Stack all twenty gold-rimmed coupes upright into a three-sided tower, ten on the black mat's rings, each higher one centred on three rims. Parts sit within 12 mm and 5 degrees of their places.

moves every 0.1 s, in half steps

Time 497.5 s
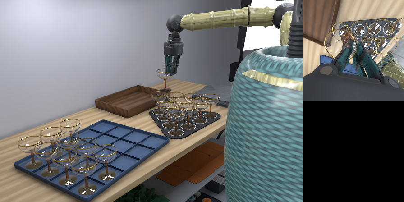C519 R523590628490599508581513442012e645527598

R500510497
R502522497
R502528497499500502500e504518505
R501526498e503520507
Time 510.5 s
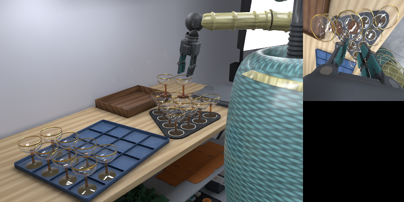C519 R537587609484598511580519443036e668534594

R443514408e444466509
R441518407e440470509
R441518407498500499500e435468508
R442518405497500498500
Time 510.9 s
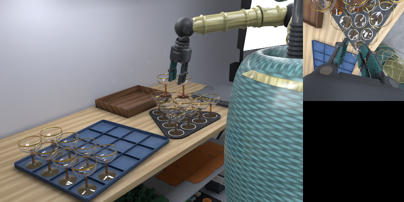C519 R527590592486598511580518443036e654526595

R442516405
R441516407e421464500
R441516407497500500500e415468499
R441518407497500498500e409468497
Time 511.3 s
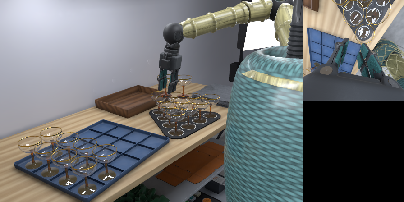C519 R513594570487599510580516442036e637517595

R441518407e405468492
R441516407498498499500e403470488
R441518407e401472484
R440516408497500500500e399474480
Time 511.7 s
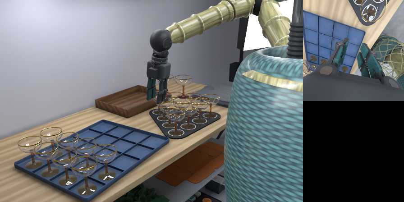C519 R500598550489599509581514443036e615510592

R441516407e397478476
R441518407497500498500e395482472
R441518407e394486469
R438516407e396486463
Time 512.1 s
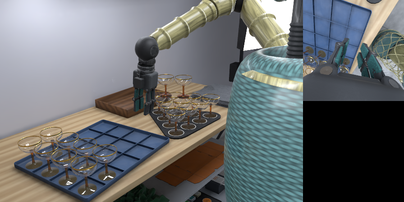C519 R487601530490599508581512442036e593506586

R440516408e399488460
R441518407498500499500e399494455
R441518407e402496452
R440516408e404500449
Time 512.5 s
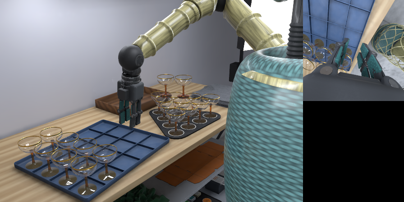C519 R475605510491599507581511442036e570504576

R442516409e408502447
R445522412497500500500e412506447
R453526425e424510451
R463528442e439512462
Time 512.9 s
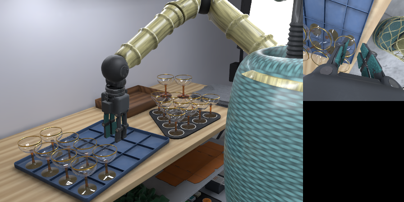C519 R464610492492599506581510442036e551504565

R477528464e459514475
R487524484e476512488
R495516494e490508497
hold
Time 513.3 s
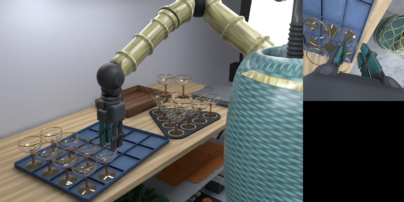C519 R461614489491599506581510442036e545507561

hold
hold
R502512501
R500526500
R501538498
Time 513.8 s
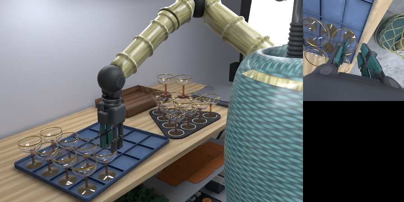C519 R462617489491599506581511442036e544508561

R501540498e484520498
R500534500e487518501
R500522500e490512500
R500510500e496504499
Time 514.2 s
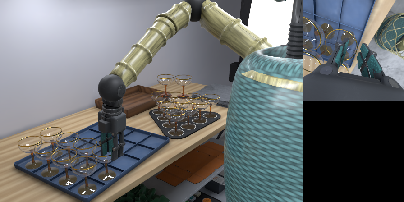C519 R462624489491599506581510442036e541511561

Re498502499
hold
R500500500500500500464
hold
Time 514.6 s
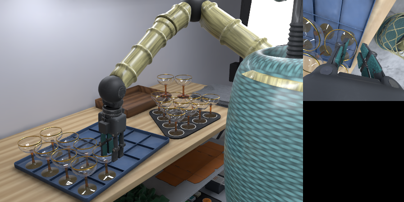C519 R462625489491599506581511442035e541511561

hold
hold
hold
hold
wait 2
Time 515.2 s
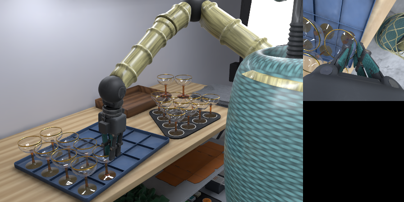C519 R462625489491599506581511442012e541511561

R500482500
R500460500
R500432503e527474504
R506414509e537468509
